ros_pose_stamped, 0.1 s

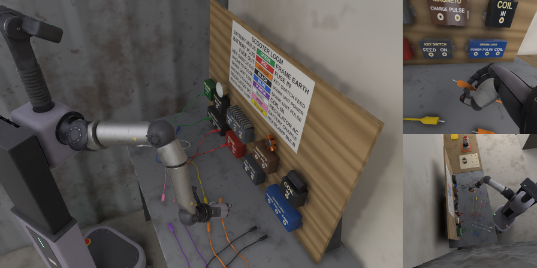R 268 -579 71, 68 27 -68, 42 -91 6, 2, tips 14 27 90, 15 47 92, 5 36 56, -8 35 50. Base. Camera -410 -919 1062, 65 41 -65, 53 -85 0
pose: {position: {x: 0.2681, y: -0.5792, z: 0.0708}, orientation: {x: -0.893, y: -0.209, z: -0.395, w: 0.060}}
gripper: {position: 0.0021}
thumb: {thumb_x: 0.0143, thumb_y: 0.0269, thumb_z: 0.0902}
index: {index_x: 0.0154, index_y: 0.0469, index_z: 0.0921}
middle: {middle_x: 0.0052, middle_y: 0.0364, middle_z: 0.0559}
ring: {ring_x: -0.0082, ring_y: 0.0346, ring_z: 0.0497}
base: {forward: 0.0000, left: 0.0000, turn_left: 0.000}

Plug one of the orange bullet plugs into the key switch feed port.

pose: {position: {x: 0.2992, y: -0.5588, z: 0.0826}, orientation: {x: -0.884, y: -0.075, z: -0.460, w: 0.015}}
gripper: {position: 0.0000}
thumb: {thumb_x: 0.0145, thumb_y: 0.0301, thumb_z: 0.0889}
index: {index_x: 0.0160, index_y: 0.0428, index_z: 0.0900}
middle: {middle_x: 0.0051, middle_y: 0.0363, middle_z: 0.0566}
ring: {ring_x: -0.0081, ring_y: 0.0346, ring_z: 0.0496}
base: {forward: 0.0000, left: 0.0001, turn_left: 0.000}
